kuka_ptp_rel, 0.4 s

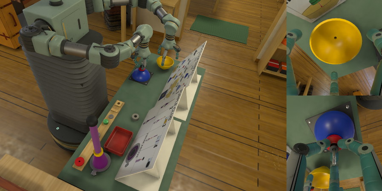R joints 85 -8 -87 75 -133 112 96, 466 140 91, 0 0 -100, -65 76 -1, 17, tips 0 -17 147, 14 8 146, -14 8 145. L joints 95 42 -106 78 -112 94 -82, 577 304 84, 0 0 -100, 0 -100 0, 133, tips 0 75 146, 64 -37 147, -64 -37 147. Torso joints 291. Base. Camera 810 -808 915, -21 64 -74, 92 38 7

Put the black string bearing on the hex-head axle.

R: PTP_REL {A1 0.01, A2 -0.01, A3 0.00, A4 0.05, A5 -0.01, A6 0.01, A7 0.05}
R: GRIP(26.3)
R: SET_thumb({thumb_x 0.0, thumb_y -1.4, thumb_z -0.1})
R: SET_index({index_x 1.2, index_y 0.7, index_z 0.4})
R: SET_middle({middle_x -2.1, middle_y 0.5, middle_z 1.1})
L: PTP_REL {A1 0.02, A2 0.05, A3 0.01, A4 0.08, A5 -0.01, A6 0.00, A7 0.03}
L: GRIP(133.3)
